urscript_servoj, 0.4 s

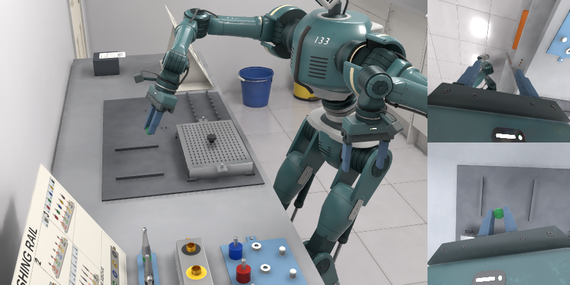R joints 99 21 -103 78 -102 69 -117, 620 -94 125, 43 -1 -90, -3 -100 0, 21. L joints 135 100 -115 122 -86 111 -86, 293 442 173, 0 0 -100, 94 -34 0, 75. Torso joints 392. Base. Camera 1119 1200 785, -43 -78 -46, -87 49 -1
servoj([1.7318, 0.3734, -1.8037, 1.3623, -1.7836, 1.2020, -2.0501]) # right
rq_move(207) # right
servoj([2.3551, 1.7534, -2.0027, 2.1274, -1.4982, 1.9299, -1.4997]) # left
rq_move(81) # left
set_torso([0.392])
set_base([0.000, 0.000, 0.0000])

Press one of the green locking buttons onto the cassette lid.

servoj([1.7615, 0.2281, -1.8065, 1.4898, -1.8030, 1.2645, -1.8067]) # right
rq_move(230) # right
servoj([2.3549, 1.7544, -2.0028, 2.1279, -1.4985, 1.9296, -1.5002]) # left
set_base([0.000, 0.000, -0.0004])
